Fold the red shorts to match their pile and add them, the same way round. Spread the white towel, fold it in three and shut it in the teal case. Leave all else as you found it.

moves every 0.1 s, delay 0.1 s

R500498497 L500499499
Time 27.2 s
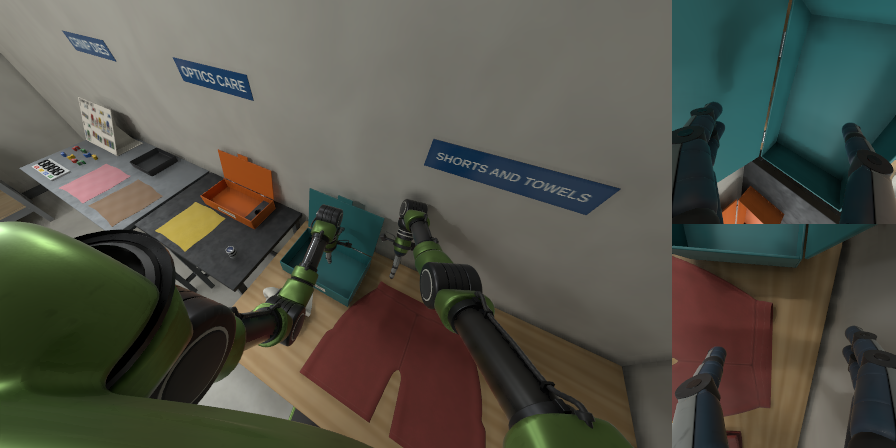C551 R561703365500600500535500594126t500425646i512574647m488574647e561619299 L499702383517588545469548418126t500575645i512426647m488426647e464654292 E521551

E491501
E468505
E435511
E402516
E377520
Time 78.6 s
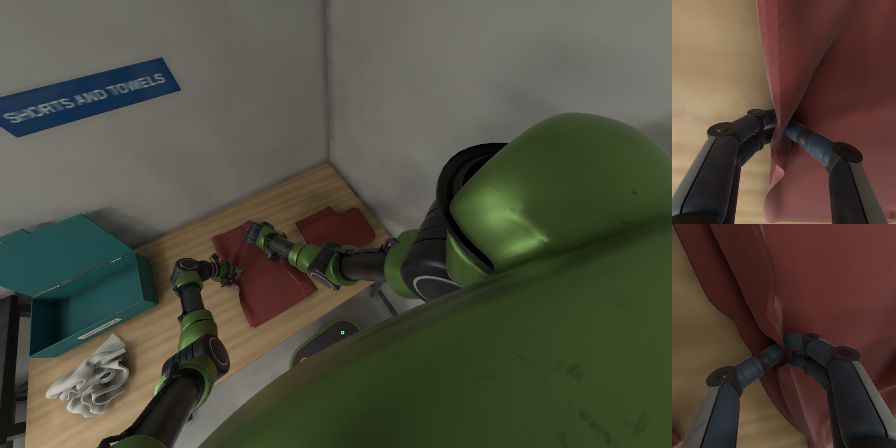C560 R435737344482598488419478446000t500494641i512508643m488508644e498644299 L394737318504600503585495552000t500507641i512491644m488490645e424648243 E465560

R499500499500500501500i500484493
hold
hold
hold
R503498501503500496500t500517491i500486494m500485493
R504496502505500493500t500506498i500495498m500494498
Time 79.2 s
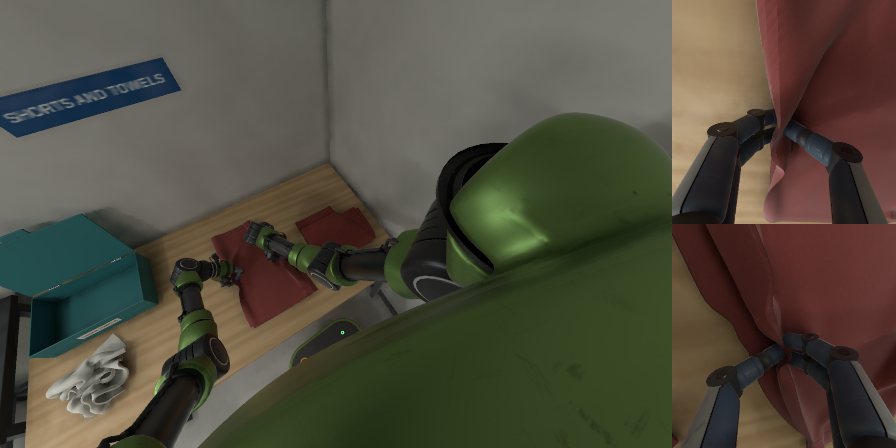C560 R434737344481597487419477446000t500494641i512507644m488508644e498644299 L394737318504600503585495552000t500507641i512491644m488490645e424648243 E465560

R505494502506500491500t500493503i500506502m500505502
R505493502506500491500t500488504i500510502m500510502
R504493502505500493500t500484504i500514502m500513502
R504494502t500490502i500508501m500508501
R505496502t500492501i500507501m500507501
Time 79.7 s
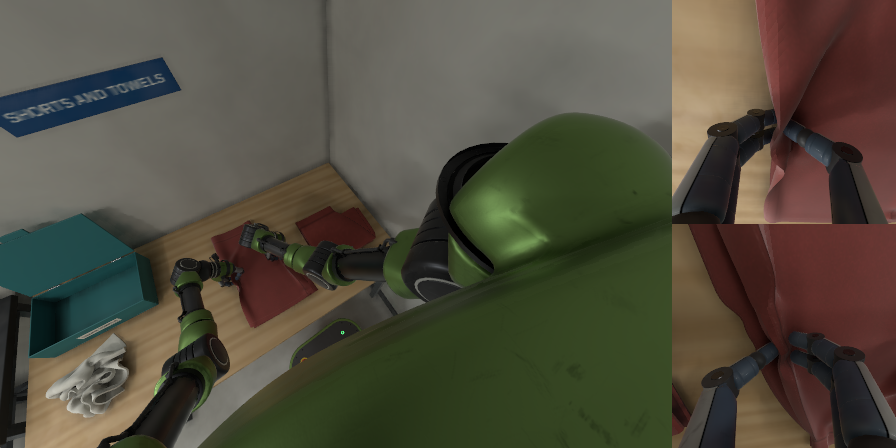C560 R436735345491599494418490444016t500483645i512516646m488516646e495642299 L394737318504600503585495552000t500507641i512491644m488490645e425648243 E465560

R505497502500500500500t500496500m500504500
R505498502499500501500t500495500i500506500m500506500
R505498502t500497500i500504500m500504500
R505498502499500501500t500494500i500506500m500506500
R505498502499500501500t500497500i500504500m500504500
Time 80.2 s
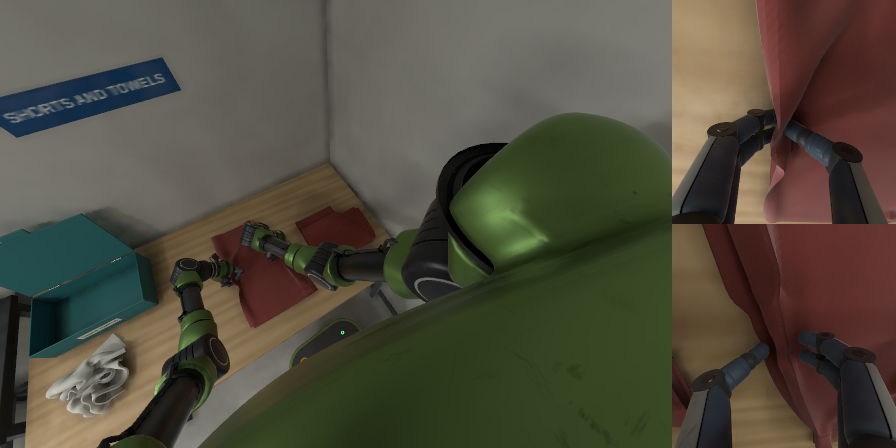C560 R437734346492600495417491444033t500474646i512524647m488524647e496643299 L394737318504600503585495552000t500507641i512491644m488490645e425648243 E465560

R505499502499500502500t500494500i500506500m500506500
R504500502498500503500
R504502502498500504500
R503504501498500503500
R502506500
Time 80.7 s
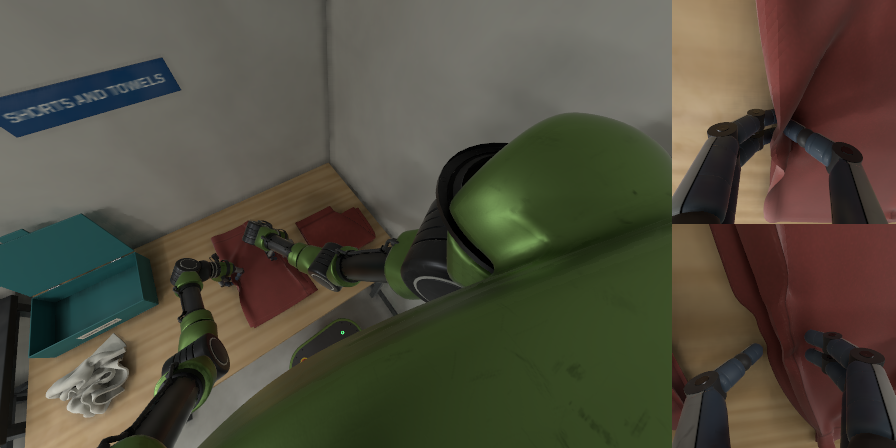C560 R439734347489599493418487445046t500468646i512531647m488531647e499645299 L394737318504600503585495552000t500507641i512491644m488490645e425648243 E465560

R501507499
R500505499500500501500
hold
hold
hold
